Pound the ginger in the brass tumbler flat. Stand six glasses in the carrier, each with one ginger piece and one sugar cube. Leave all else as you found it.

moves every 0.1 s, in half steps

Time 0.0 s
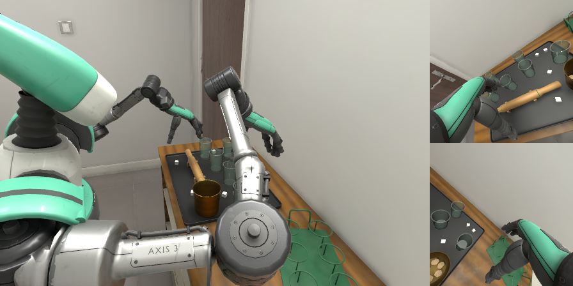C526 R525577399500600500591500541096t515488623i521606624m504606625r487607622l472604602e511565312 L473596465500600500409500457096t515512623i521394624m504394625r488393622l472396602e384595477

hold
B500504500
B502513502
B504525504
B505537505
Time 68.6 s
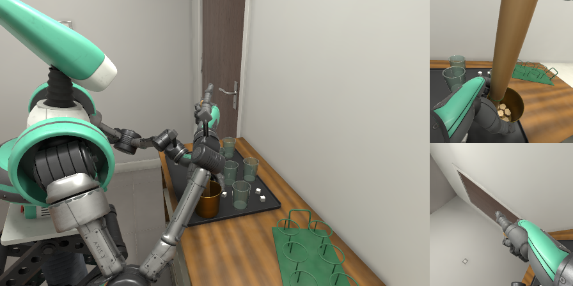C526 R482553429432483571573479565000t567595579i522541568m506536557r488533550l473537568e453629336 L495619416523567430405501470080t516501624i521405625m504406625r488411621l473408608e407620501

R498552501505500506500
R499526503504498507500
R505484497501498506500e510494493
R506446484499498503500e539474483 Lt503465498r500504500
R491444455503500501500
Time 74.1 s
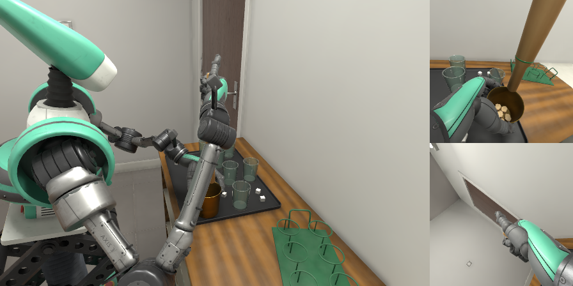C526 R486532421432482571573479565000t567595579i522541568m506536557r488533549l473537568e468614330 L495619415523567429405500470080t515501624i521406626m504407625r487411622l473408608e408618502

R470542501
R442584504
R446598504499500498500
R470590501
R489586501502500499500
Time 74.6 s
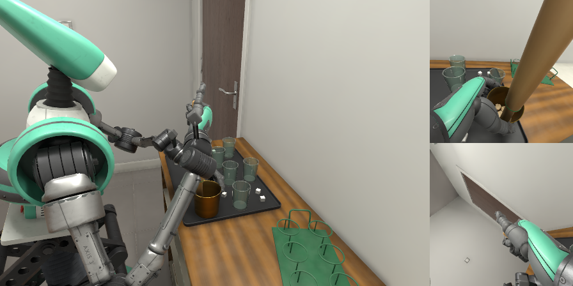C526 R476553422432482571573478565000t567595579i522541568m506536557r488533549l473537568e450627329 L495619415523567429405501470080t515501624i521406626m504407625r487411622l473408608e408618502

R496578502504500503500
R496552502505498506500
R501526502502498508500
R522484491499498507500
R536450478495498503500 Lt504464498i499526500m500511499r501504500
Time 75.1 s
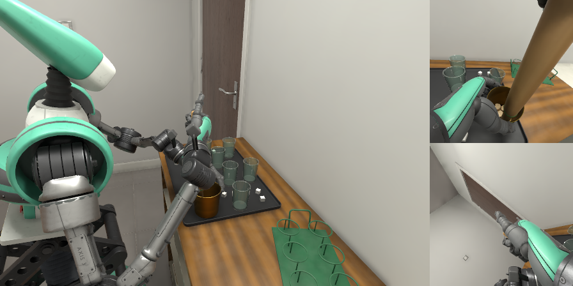C526 R477556421431484571572478565000t567595579i522541569m506536557r488533549l473537568e444630331 L495619415523567429405501470080t516501624i521405626m504406625r487411622l473408608e408618502

R532482473502500504500
R515546480506500508500 Lm500510499r500501500
R504558489510500511500 Lr500498500
R504524498506500508500 Lr500499500
R526484507499500507500e529488495 L503502501t502464497r500504500
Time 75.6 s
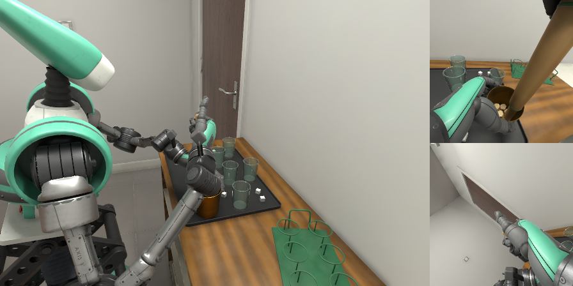C526 R480558417432483571573477565000t568594579i522541569m506536557r489533549l474537568e442631332 L495619415523567430405501469080t517500625i521404625m504406625r488410622l473408608e408618502

R542450508495500503500e572464487
R538484504502500504500e533488504
R521548503506500508500e469524519 Lr500500501
R508560503507500510500e450532520
R500526504504500507500e473514509 Lt501464497r500503500
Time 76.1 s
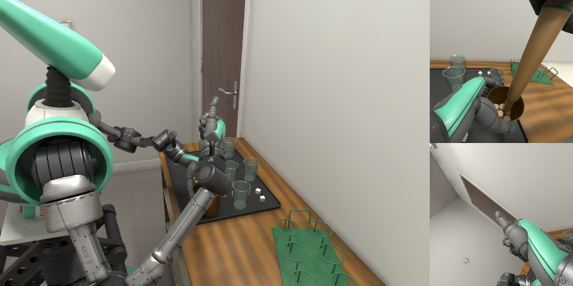C526 R485558417432482571573476564000t568594579i522541569m506536557r489533549l474537568e447630333 L495619415523567430405501470080t516499625i521404625m504405625r487410622l473408608e408618502

R499486516498500505500e513494496
R492452524496500502500e543476488
R481484520504500503500e504498498 Lr501505500
R477546516508500507500 Lr501502500
R485558510510500511500 Lt500464498r501500500
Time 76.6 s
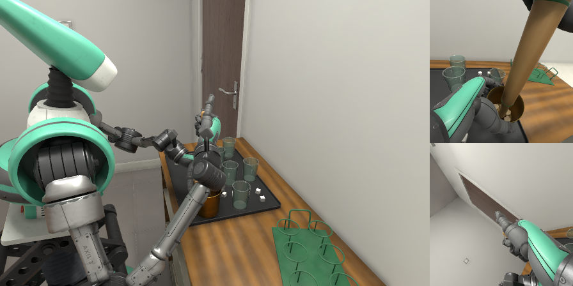C526 R482558422432480571573477564000t567594579i522541569m506536557r489533549l473537568e447630332 L495619416523567430405501470080t516500624i522405625m504406625r488411622l473408608e408618502

R495526507504500509500 Lr500502500
R511484522498498505500 Lr500505500
R518450536494498501500
R512482534501500502500 Lr500503500
R503548525506502508500 Lr501500500
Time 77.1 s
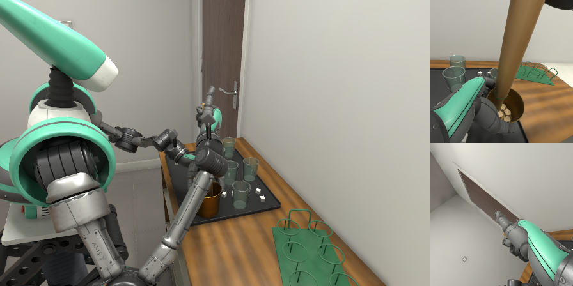C526 R483554428431484571572478566000t567595579i522541569m506536557r488533549l473537568e455626333 L495619416523567429405500470080t515501624i522406625m504407625r488412622l473408608e408618502

R500558513510502511500
R500526504506500508500 Lr500502500
R522484494500498504500 Lr500505500
R539450483496498500500
R534480479501500502500 Lt502464497r500503500
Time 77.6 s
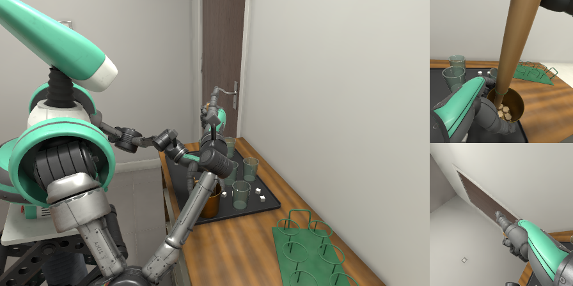C526 R487553427431484571572478565000t567595579i522541569m506536557r488533549l473537568e456626334 L495619416522567429405500470080t515501624i522405625m504406625r488412622l473408608e408618502

R518542482505500506500 Lr500501500
R506554490510500511500
R501528497509500509500
R506528504 Lr501505500
hold
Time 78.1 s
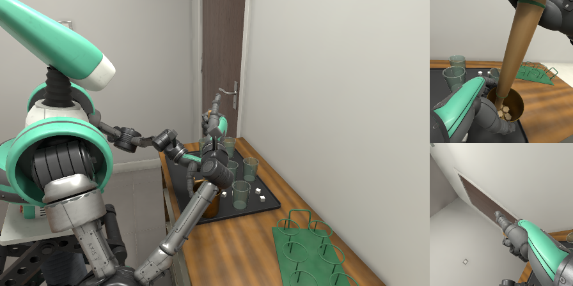C526 R487559425432481571573477564000t568594579i522541569m506536557r489533549l474537568e451629335 L495619416523567430405501470080t516500624i522404625m504406625r488411622l473408608e408618502

R511526504
hold
R510514502
R509462500500500504500
R505392497496500497500e580438481
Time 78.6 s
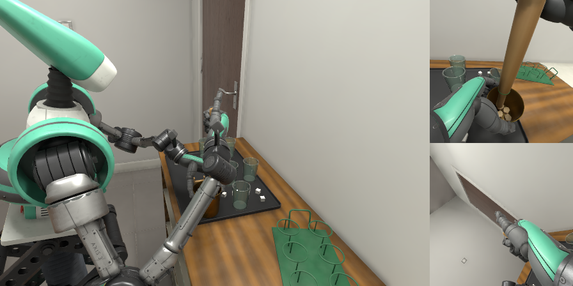C526 R488554425432484571573478565000t567595579i522541569m506536557r488533549l473537568e454628334 L495619416523567429405500470080t516500624i522405625m504406625r488411622l473408608e408619502

R492314484e614396473 Lr500502500
R481294474504500503500e608376476 L497480499
R483360479505500506500e564414485 L500374500e555452498
R493444490 L502292499e591414491
L499434498e526472498
